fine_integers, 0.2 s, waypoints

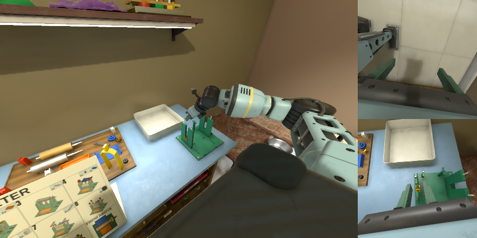R 529 -408 1051, 57 3 -82, 16 -98 8, 28. L 14 323 417, -1 0 -100, 2 100 0, 110. Base. Camera 110 -49 1439, 67 -46 -59, -57 -82 0
52854,-40790,105092,29587,2709,9341,2833,1390,32311,41698,-268,-31325,77,11000,0,0,0

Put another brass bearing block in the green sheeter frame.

52858,-40810,105084,29569,2731,9255,2833,1379,32316,41701,-268,-31327,74,11000,19,19,2
